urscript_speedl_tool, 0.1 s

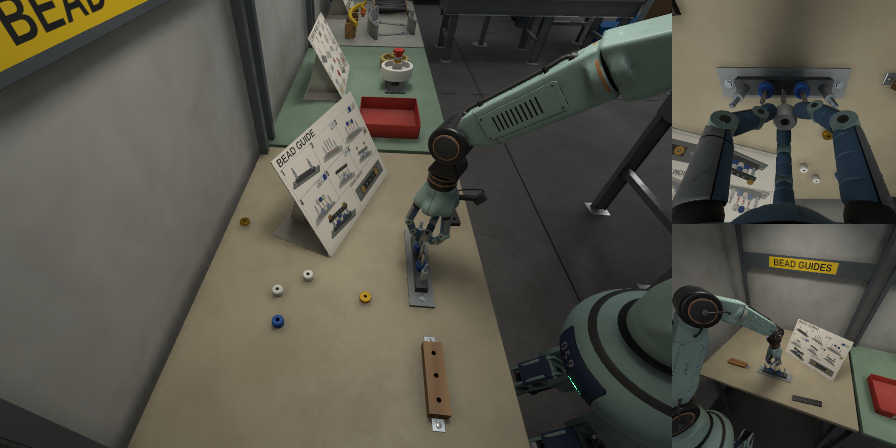R 212 576 537, -1 100 0, -57 0 -82, 22, tips 0 -18 146, 17 10 146, -16 9 146. Base. Camera 703, -1 71 70, 100 1 0

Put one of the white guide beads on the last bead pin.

speedl(in_tool([-0.003, -0.002, 0.066, 0.00, 0.00, 0.00]), a=5)
rq_move(243)
set_thumb([0.000, 0.000, 0.000])
set_index([0.000, 0.000, 0.000])
set_middle([0.000, 0.000, 0.000])
set_base([0.000, 0.000, 0.00])
